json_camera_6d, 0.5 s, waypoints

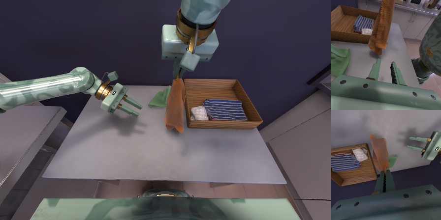R 38 -110 329, -11 33 94, -99 1 -12, 3. L -116 1 457, 80 49 34, -21 77 -61, 28. Base. Head 0 52. Camera 1338, 0 -62 -79
{"right": {"position": [0.038, -0.110, 0.329], "rotation": [0.055, 0.943, -0.328, -0.992, 0.015, -0.124], "gripper": 0.003}, "left": {"position": [-0.116, 0.001, 0.457], "rotation": [0.557, -0.414, -0.720, -0.213, 0.766, -0.606], "gripper": 0.028}, "base": [0.000, 0.000, 0.000], "head": [0.000, 0.908]}

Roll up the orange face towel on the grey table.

{"right": {"position": [0.027, -0.109, 0.313], "rotation": [0.310, 0.903, -0.299, -0.941, 0.246, -0.231], "gripper": 0.002}, "left": {"position": [-0.122, -0.003, 0.459], "rotation": [0.573, -0.345, -0.743, -0.318, 0.743, -0.590], "gripper": 0.028}, "base": [0.000, 0.001, 0.000], "head": [0.002, 0.907]}
